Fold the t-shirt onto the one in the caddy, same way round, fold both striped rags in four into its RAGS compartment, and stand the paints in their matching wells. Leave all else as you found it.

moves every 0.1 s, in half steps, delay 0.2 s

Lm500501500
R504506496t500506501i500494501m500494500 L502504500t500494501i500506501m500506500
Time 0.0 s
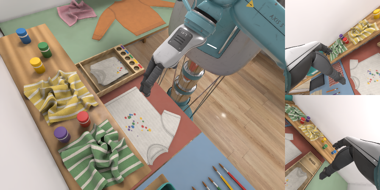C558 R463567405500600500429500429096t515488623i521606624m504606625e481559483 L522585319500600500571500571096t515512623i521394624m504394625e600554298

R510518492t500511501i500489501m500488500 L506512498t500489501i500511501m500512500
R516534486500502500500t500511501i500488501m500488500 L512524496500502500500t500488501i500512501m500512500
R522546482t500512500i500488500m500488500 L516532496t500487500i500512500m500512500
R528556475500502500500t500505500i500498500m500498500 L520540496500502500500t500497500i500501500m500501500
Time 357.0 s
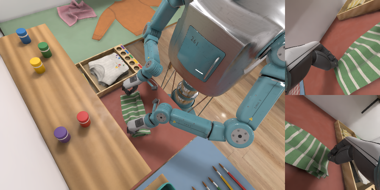C558 R507705380499600500401499488000t514544624i522552626m504550624e535663457 L514705325499600500597501522000t515462625i522451625m506454625e605643305

R498494496500496498500t500470500i502528501m499525501
R498494496500496498500t500473500i500525500m500526500
R498494498500496498500t500484499i499516498m501517499
R498496498500496498500m501508499
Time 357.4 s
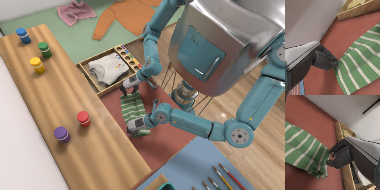C558 R507704379500600500401500486033t514522625i523571627m503569626e534662457 L514705326499600500597501522000t515462625i522451625m506454625e605643305

R498498498502494498500t501498500i499502499
R498500498502494498500
R498500498500496498500t501501501i499499500
R500502498500496498500
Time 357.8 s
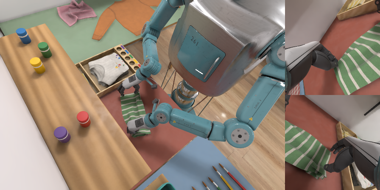C558 R506703379502600501402502482055t514512624i522581625m504581625e533662457 L514705326499600500597501522000t515462625i522451625m506454625e605643305

R500502498500496498500
R498502498500496498500
R498502500500496500500
R500504500
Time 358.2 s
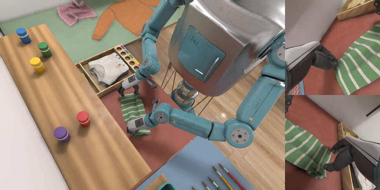C558 R506704379503600501402503479053t515513625i521581625m504581625e532662457 L514705326499600500597501522000t515462625i522451625m506454625e605643305

R502506500500498500500
R500508500
R500510500
R500514500
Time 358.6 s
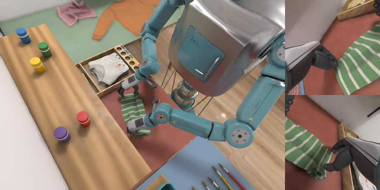C558 R506705378503600501403503477053t515513625i521581625m504581625e532661457 L514705326499600500597501522000t515462625i522451625m506454625e605643305

R502516500
R500516500
R500510500
hold
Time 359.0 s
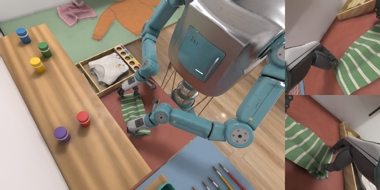C558 R506708379503600501403503477053t515513625i521581625m504581625e532662458 L514705326499600500597501522000t515462625i522451625m506454625e605643305

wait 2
R500502500
R500506500
R500508500
R500506500
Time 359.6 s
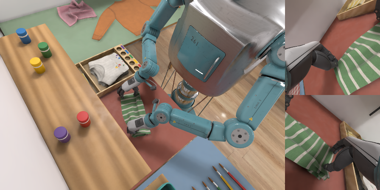C558 R506709379503600501403503477053t515513625i521581625m504581625e533662458 L514705326499600500597501522000t515462625i522451625m506454625e605643305

R500506500
hold
R500506500
Ri500501500 L500500500
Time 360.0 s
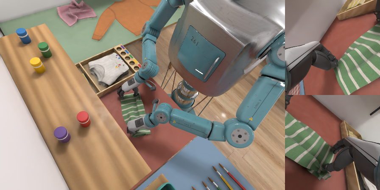C558 R506710378503600501403503477053t515513625i521580625m504581625e533662458 L514705326499600500597501522000t515462625i522451625m506454625e605643305

hold
hold
L500500500
hold
R502506502500500502500i501502500
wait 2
R500508500500500500500t500499499
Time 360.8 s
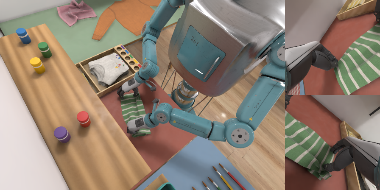C558 R506710378501600500403502477053t515513625i521580625m504581625e533662458 L514705326499600500597501522000t515462625i522451625m506454625e605643305

hold
Rm500501501
Rt501500500
Rm501501501
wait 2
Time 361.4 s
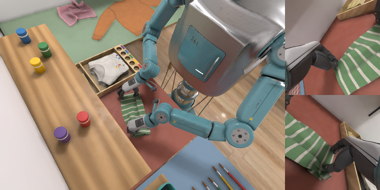C558 R506710378500600500403500477054t515512624i522581625m505581625e533662458 L514705326499600500597501522000t515462625i522451625m506454625e605643305

Rt501505500i500495500m500495500
hold
Rt500505500
Rt500504500i500495500m500495500
Rt500504500m500495500
Rt500504500i500495500
Ri500496500m500496500
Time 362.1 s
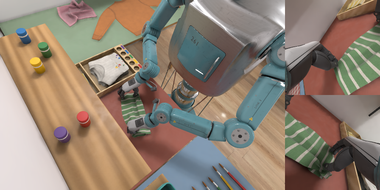C558 R506710378501600500403501477045t515516624i522577625m504575625e533662458 L514705326499600500597501522000t515462625i522451625m506454625e605643305

Rt500504500i500496500m500496500
Rt500504500i500496500m500496500
Rt500504500i500496500m500496500
Rt500504500i500496500m500496500
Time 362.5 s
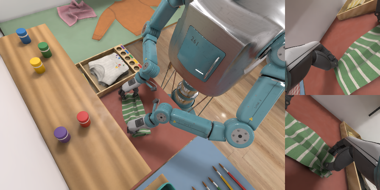C558 R506710378501600500403501477038t515518624i521572625m504570625e533662458 L514705326499600500597501522000t515462625i522451625m506454625e605643305

Rt500505500i500496500m500496500
Ri500496500m500496500
Rt500505500i500496500m500496500
Rt501505500i500496500m500496500
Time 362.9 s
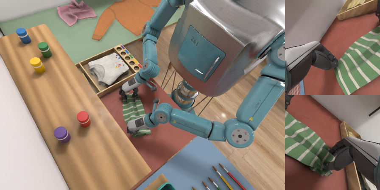C558 R506710378501600500403501477030t515521624i521567625m505565625e533662458 L514705326499600500597501522000t515462625i522451625m506454625e605643305

Ri500496500m500496500
Rt501505500i500496500m500496500
Rt500505500i500496500m500496500
Rt500506500i500496500m500496500
